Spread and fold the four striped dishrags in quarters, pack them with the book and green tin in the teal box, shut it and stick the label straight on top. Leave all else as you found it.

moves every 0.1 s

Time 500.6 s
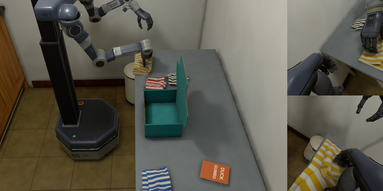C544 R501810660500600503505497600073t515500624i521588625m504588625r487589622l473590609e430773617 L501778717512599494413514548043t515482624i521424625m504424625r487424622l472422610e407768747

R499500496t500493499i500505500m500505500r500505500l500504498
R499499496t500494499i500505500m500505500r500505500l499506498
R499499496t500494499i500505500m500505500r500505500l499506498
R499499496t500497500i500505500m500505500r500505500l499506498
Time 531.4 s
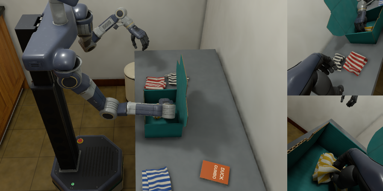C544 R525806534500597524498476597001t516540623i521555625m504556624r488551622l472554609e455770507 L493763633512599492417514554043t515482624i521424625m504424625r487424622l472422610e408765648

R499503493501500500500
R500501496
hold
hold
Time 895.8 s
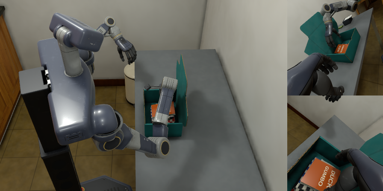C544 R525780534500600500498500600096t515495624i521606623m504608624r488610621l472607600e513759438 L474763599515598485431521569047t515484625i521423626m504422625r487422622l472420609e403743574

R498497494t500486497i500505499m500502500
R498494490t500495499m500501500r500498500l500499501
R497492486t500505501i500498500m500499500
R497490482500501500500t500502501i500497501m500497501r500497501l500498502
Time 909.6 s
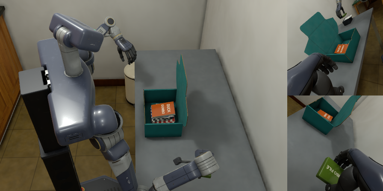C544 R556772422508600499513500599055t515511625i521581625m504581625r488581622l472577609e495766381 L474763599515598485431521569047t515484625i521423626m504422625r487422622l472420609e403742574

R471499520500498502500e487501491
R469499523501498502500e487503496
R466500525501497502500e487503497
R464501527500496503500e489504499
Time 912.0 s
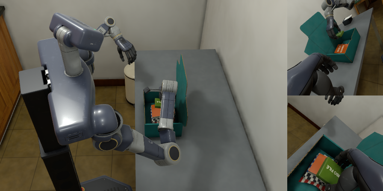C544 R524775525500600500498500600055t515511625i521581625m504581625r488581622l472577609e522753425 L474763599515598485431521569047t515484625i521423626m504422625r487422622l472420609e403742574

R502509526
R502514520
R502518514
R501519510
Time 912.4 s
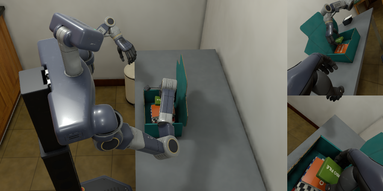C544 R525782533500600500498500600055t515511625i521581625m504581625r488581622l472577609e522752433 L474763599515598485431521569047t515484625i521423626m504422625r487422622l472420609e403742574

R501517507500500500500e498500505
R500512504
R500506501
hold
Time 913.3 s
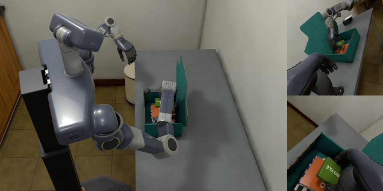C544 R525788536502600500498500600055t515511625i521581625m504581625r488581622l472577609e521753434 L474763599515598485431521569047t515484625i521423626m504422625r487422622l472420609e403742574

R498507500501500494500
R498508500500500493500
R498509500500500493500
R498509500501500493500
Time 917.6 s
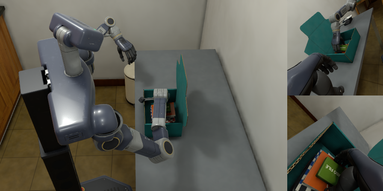C544 R525800537517599500498500600076t515500625i521591626m504591626r488592622l472592608e516758433 L474763599515598485431521569047t515484625i521423626m504422625r487422622l472420609e403742574

Rt500498500
Rt500502500l500501499
hold
hold
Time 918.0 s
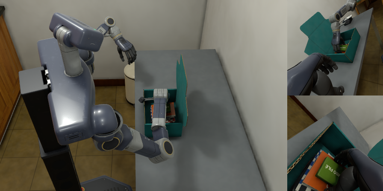C544 R525800537517599500498500600076t515501625i521592625m504592626r488592622l473591609e516758433 L474763599515598485431521569047t515484625i521423626m504422625r487422622l472420609e403742574

Rt500501500
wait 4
R500499498
hold
hold
R499493499
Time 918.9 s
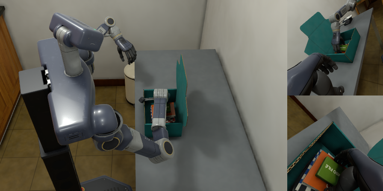C544 R525799536517599500498500600076t515501625i521592625m504592626r488592622l473590609e516758433 L474763599515598485431521569047t515484625i521423626m504422625r487422622l472420609e403742574

R499487498
R498481498
R497477498
R497474498
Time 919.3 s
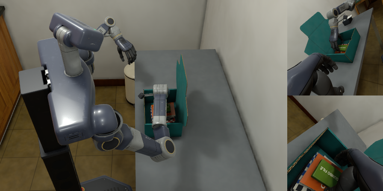C544 R524790536517598501498500600076t515501625i521592625m504592626r488592622l473590609e518756433 L474763599515598485431521569047t515484625i521423626m504422625r487422622l472420609e403742574

R496475497500501500500
R495477493500502500500
R494477489500503499500
R494478485500504500500
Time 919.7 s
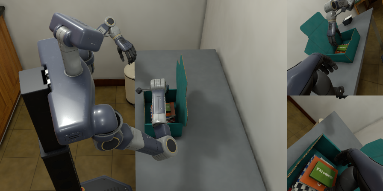C544 R522780533518598500501500600076t515501625i521592625m504592626r488592622l473590609e520754433 L474763599515598485431521569047t515484625i521423626m504422625r487422622l472420609e403742574

R493480483500504500500
R494485485500504500500e504497495
R495489489499503500500
R497494493
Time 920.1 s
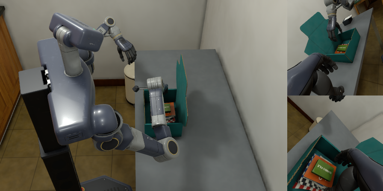C544 R520774527518598499506500600076t515501625i521592625m504592626r488592622l473590609e521753431 L474763599515598485431521569047t515484625i521423626m504422625r487422622l472420609e403742574

hold
hold
hold
B499502499
B497509495
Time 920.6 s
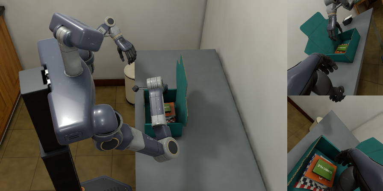C544 R519774527518598498506500600076t515501625i521592625m504592626r488592622l473590609e521753431 L474763599514598485431521569047t515484625i521423626m504422625r487422622l472420609e403742574

B494518489
B491528482
B489536477
B487543474
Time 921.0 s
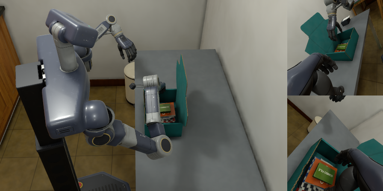C544 R516774532518598498511500599076t515501625i521592625m504592626r488592622l473590609e512753436 L473763606514598485435520573047t515484625i521423626m504422625r487422622l472420609e402742584

B485549470
B484553467
B483556465
B482557464
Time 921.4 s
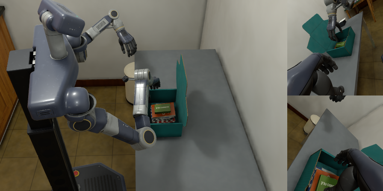C544 R508774542517598496521500598076t515501625i521592625m504592626r488592622l473590609e495753447 L473763620512598483442521579047t515484625i521423626m504422625r487422622l472420609e400742606

B483557464
B483556466
B484552468
B486547471
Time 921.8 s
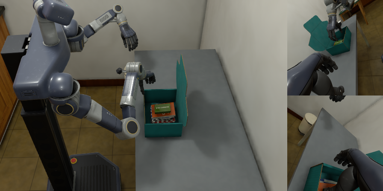C544 R501774555517598494532501595076t515501625i521592625m504592626r488592622l473590609e478753461 L475764636510598482451521585047t515484625i521423626m504422625r487422622l472420609e401742629

B488541475
B489533479
B492525484
B495516490
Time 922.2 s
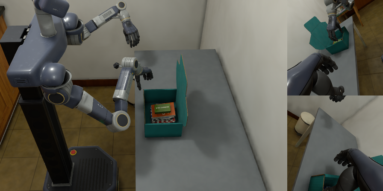C544 R498774562516598493538501593076t515501625i521592625m504592626r488592622l473590609e469753470 L477764645509598481457521588047t515484625i521423626m504422625r487422622l472420609e403742643

hold
hold
hold
hold
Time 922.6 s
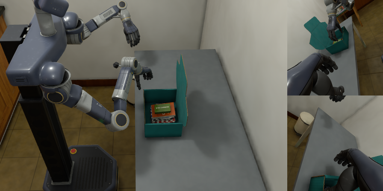C544 R498774562516598493539500592076t515501625i521592625m504592626r488592622l473590609e468753471 L478763645509598482457520588047t515484625i521423626m504422625r487422622l472420609e403742644

hold
hold
hold
hold
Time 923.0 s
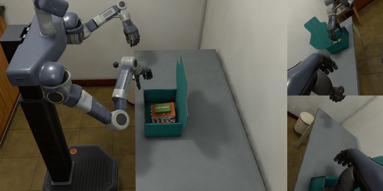C544 R497774563516598493538501592076t515501625i521592625m504592626r488592622l473590609e468753471 L477764646509598481457521588047t515484625i521423626m504422625r487422622l472420609e403742644

hold
Ri500501500
Rt500497500i500504500m500502500r500501500
Rt500493500i500508500m500507500r500504500l499506498
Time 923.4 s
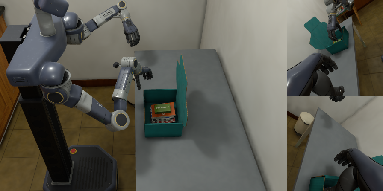C544 R498774563516598493539500592077t515500625i521593626m504592626r488593622l473590609e468753471 L478763646509598481457521588047t515484625i521423626m504422625r487422622l472420609e403742644

Rt500489499i500511499m500511500r500508500l499507497
Rt500490499i500506500m500512500r500508500l499511495 L499499499
Ri500505499r500508500l499510495
Rr500507500
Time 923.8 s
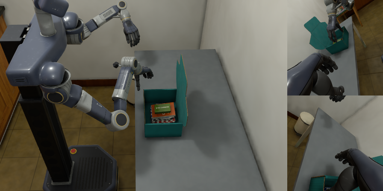C544 R498774563516598493538501592096t515489623i521604625m504606626r488602622l472600605e468753471 L478763646509598481457521588047t515484625i521423626m504422625r487422622l472420609e403742644

hold
hold
R499498499 L499497499
R499492499e500492501 L499491499e501492500
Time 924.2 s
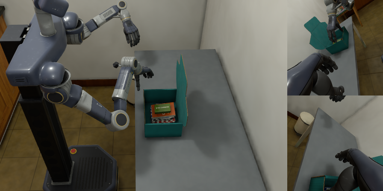C544 R498774563516598493539501592096t515488623i521606624m504606626r488607622l472603603e468753471 L478763646509598481457521588047t515484625i521423626m504422625r487422622l472420609e403742645

R499483499e500483501 L499483499e501483500
R499476499e501477501 L499477499e501478500
R498474499e502476502 L498474498e501477501
R499474499e502477502 L499474498e501477501
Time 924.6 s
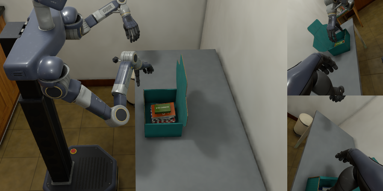C544 R497764563516598493538501592096t515488623i521606624m504606626r488607622l472603603e468744471 L478754646509598481457521588047t515484625i521423626m504422625r487422622l472420609e403733645

R499477499e501479501 L499477499e501479501
R499482499e500481500 L499482499e501481500
R499489499e498484499 L499489499e501484498
Re498493499
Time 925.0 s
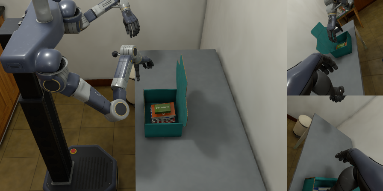C544 R497757563516598493538500592096t515488623i521606624m504606626r488607622l472603603e468736471 L478746646509598481457521588047t515484625i521423626m504422625r487422622l472420609e403725645

hold
L499499499
hold
hold
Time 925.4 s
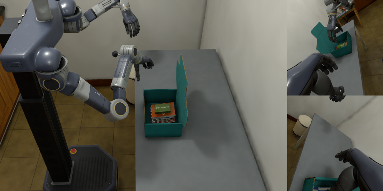C544 R498757563516598493539501592096t515488623i521606624m504606626r488607622l472603603e468736471 L478746646509598481457521588047t515484625i521423626m504422625r487422622l472420609e403725644

R499498494501501500500 L500497497500499500500
R500498489503502501500t500501500i500499500m500499499r500499500 L502496495
R500498484504503502500 L504495493500498499500
R500498480505504503500t500502501i500498501m500498500r500498500l500499500 L505493491500497499500
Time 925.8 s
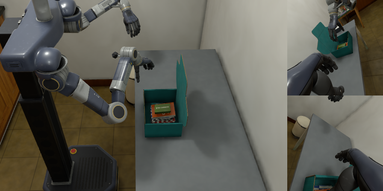C544 R498756559515599496541498591096t515489623i521604624m504605625r488606622l472603603e466738468 L479745644510598481456521587047t515484625i521423626m504422625r487422622l472420609e403725644

R500497476506505503500 L506492489500497500500
R501497473507506503500t500502501i500498501m500497501r500497500 L507491488499496500500
R502497469508506504500m500498500 L509490485499495499500
R502497465509507505500t500503501i500497501m500497500r500497500l499501499 L511489483499495499500
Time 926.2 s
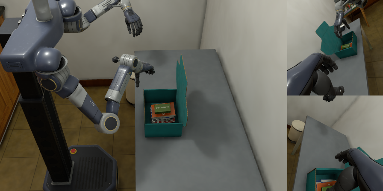C544 R498755548509599506549490587096t515491624i521603625m504603626r488603622l473599605e457745459 L483741639511598481450522584047t515484625i521423626m504422625r487422622l472420609e404727644

R502497462510508506500t500505502i500498501m500500499 L512488481499494500500
R503498460511509506500t500503500i500499500m500497500r500497500l499501500e466516482 L513487479500493500500e503500500
R503498460511509506500i500498500m500497500e464515485 L514487477500493499500e502500500
R503498460511509506500t500502499i500500499m500495500r500496500l500501500 L513487477499493499500
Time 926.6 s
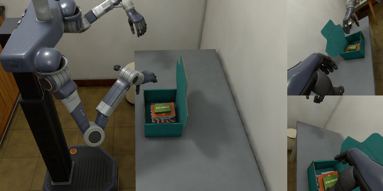C544 R499754531503598522561481577088t515495625i521597627m504600625r488600622l472599605e441753451 L489736630513597482442523579047t515484625i521423626m504422625r487422622l472420609e405727643

R503498460511509506500m500497500 L513487477499492499500
R504499461511509506500t500503500i500504498m500496500r500496500l500497501 L514487476499492499500
R504500462511509506500i500504498r500498500 L514486474499493499500
R505501461511509506500t500503500i500507498m500499500r500498500 L514486474500493499500
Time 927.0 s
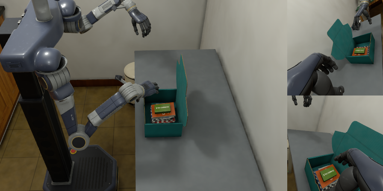C544 R501754515498592539573475563082t515498624i521595627m504595625r488596622l473594607e426758452 L496730620516597482434524571047t515484625i521423626m504422625r487422622l472420609e408728643

R506501460511509506500t500509501i500504499m500499500l500502499 L514485474500492499500e509495503
R507501459511509506500t500504500i500501498m500496500r500496500l499500500 L514484472499491499500e509493504
R508501458511509506500i500495499 L513484471499491499500
R510501458511509506500t499501499i500493498m500495500r500495500l500499501 L513484471500492499500
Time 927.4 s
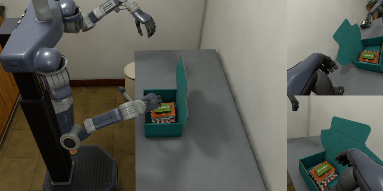C544 R504754498497584555583472547075t516503625i521595626m504592625r488592622l472591609e420760454 L502724608520597484425525562047t515484625i521423626m504422625r487422622l472420609e412725644

R512501459511509506500t500502500i500503500m500499500r500498500l500501500 L514484469500492499500
R513501461511508506500t500509500i500501500m500497500r500497500l500499500e502496488 L515484468499491499500
R514501463511509506500t500502500i500496500m500497500r500497500e503495487 L515484468499491499500
R514501464511509506500t500502500i500490499m500495500r500496500l500497501 L515485467499490499500
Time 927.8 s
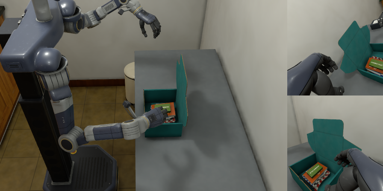C544 R510754481499572569591473530066t515509624i521592626m504588625r488589622l473588610e420759450 L509717594523596486418526551047t515484625i521423626m504422625r487422622l472420609e422720645

R514500468511509506500t500501500i500502500m500499500r500498500l499501500 L515487466499490499500
R515500472511509506500t500509500i500502500m500498500r500498500l499500499 L516489466500490499500e532481497
R516501478511509505500t500502500i500496500m500497500r500497500l500499499 L517491465500490499500e535479494
R517502482511509505500t500502500i500491500m500495500r500495500l500498499 L518493464500490499500e539480489
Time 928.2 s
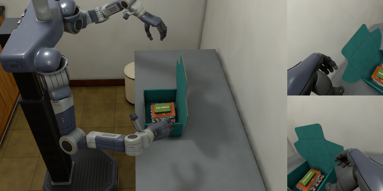C544 R518754469503559581597477513059t515513624i521590626m504585625r488585622l473586609e422757446 L517712579525596490412527538047t515484625i521423626m504422625r487422622l472420609e436711644

R517502485511509506500t500502500i500501500m500499500r500498500 L520494462500490500500e543482483
R519501488511509506500t500509499i500501500m500498500r500498500l500498500 L521495461499489500500t500499500m500501501l500501500e544481477
R522501489510509505500t500501500i500497500m500497500r500498500l500497500 L523496459499489500500e544481472
R523502491510508505500t500499500i500492500m500495500r500496500l500496500 L524496459500489500500i500501500m501500500r500501500e543482467
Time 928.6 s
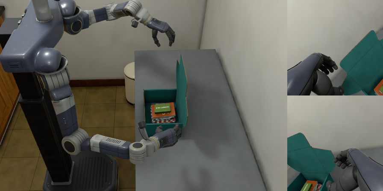C544 R527754463510545589599485497051t515518624i521586626m504582625r488582622l473583609e426755444 L527710562526596493407527523046t515484625i521423626m504423626r487422622l472421609e455703634

R523502492510508505500t500501500i501500500m500499500r500498500l500498500 L523496460500489499500m500501500e540484461
R523502494509508505500t500509499i501500500m500499500r500498500l500499500 L522497461500490499500e534486461
R521501496508507504500t500501500i500496500m500498500r500498500l500499500 L520498465500491499500e528486463
R519501498507506503500i500496499m500497500l500498500 L518498470500492499500
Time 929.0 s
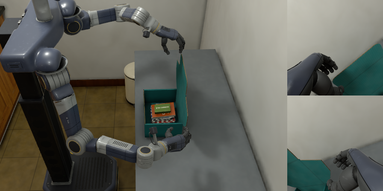C544 R538755460517533593599494484045t515521624i521582626m504579625r488579622l473581609e431753443 L538709544527596498404527508045t515483625i521424626m504424626r487423622l472421609e471695617

R516501499505505503500i500496500 L515498474500493500500
R513500500504504502500t500502500i500499500r500499500 L512499478500494500500
R510500501504503502500t500508499i500497500m500499500l500499500 L509499484500495499500
R507500501503503501500t500501500i500499500 L506499489500497499500
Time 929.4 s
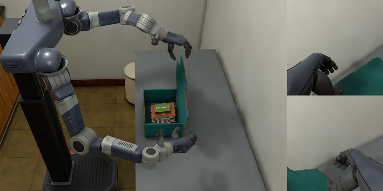C544 R545756459521527594598499478042t515521624i521578625m504577625r488577622l472579609e435752443 L544709534528596501404528499045t515483625i521424626m504424626r487423622l472421609e477692604

R503499501t500497500i500498500 L503499494
hold
hold
hold
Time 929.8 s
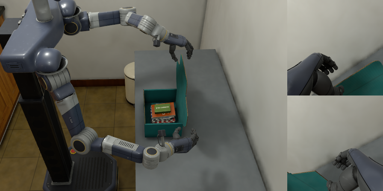C544 R546756459523526594597500476043t515518624i521577625m504576625r488577622l472579609e435752443 L545709532528596501404528498045t515483625i521424626m504424626r487423622l472421609e478692602

hold
hold
R499499502 L498500502
L498500503
R498499502
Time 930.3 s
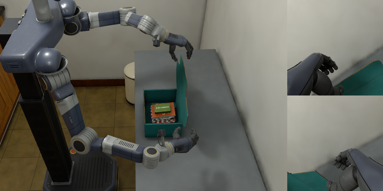C544 R546756460523526594597500476043t515518624i521577625m504576625r488577622l472579609e435752443 L545709533528596501404528498045t515483625i521424626m504424626r487423622l472421609e478692602

hold
hold
R499499501
L499501501t500499500i500501500m500501500r500501500l500501500
L500503501500499500500
